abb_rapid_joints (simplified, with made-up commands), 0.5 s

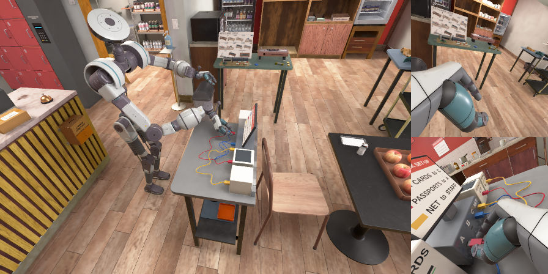R joints 41 4 -35 82 -39 -89 142, 839 -104 68, 83 -2 -55, -6 -100 -5, 5, tips 24 41 153, 24 77 155, 9 56 79. L joints 27 63 -29 130 6 -95 143, 616 421 195, 74 -6 -67, -9 -100 0, 17, tips 21 -32 153, 23 -84 155, 9 -54 92. Torso joints 555. Base. Camera 970 -1266 1023, -21 73 -65, 97 22 -6
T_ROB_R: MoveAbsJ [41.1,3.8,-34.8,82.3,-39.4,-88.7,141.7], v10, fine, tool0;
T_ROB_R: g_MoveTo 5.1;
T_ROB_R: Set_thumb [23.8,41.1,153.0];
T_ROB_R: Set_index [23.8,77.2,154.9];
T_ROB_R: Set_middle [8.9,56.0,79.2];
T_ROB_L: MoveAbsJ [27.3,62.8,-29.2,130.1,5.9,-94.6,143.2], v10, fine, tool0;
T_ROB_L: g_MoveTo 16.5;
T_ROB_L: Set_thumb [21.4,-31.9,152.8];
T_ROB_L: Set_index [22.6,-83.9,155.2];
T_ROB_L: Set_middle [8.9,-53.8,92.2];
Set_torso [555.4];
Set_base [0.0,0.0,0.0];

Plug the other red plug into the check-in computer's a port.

T_ROB_R: MoveAbsJ [41.8,3.6,-34.4,80.2,-39.2,-87.2,142.2], v30, fine, tool0;
T_ROB_R: g_MoveTo 0.0;
T_ROB_R: Set_thumb [24.5,45.8,151.8];
T_ROB_R: Set_index [24.6,71.7,153.5];
T_ROB_R: Set_middle [8.9,56.1,79.0];
T_ROB_L: g_MoveTo 16.2;
T_ROB_L: Set_thumb [21.5,-31.7,152.9];
T_ROB_L: Set_index [22.5,-83.8,155.1];
Set_base [0.0,0.1,0.0];
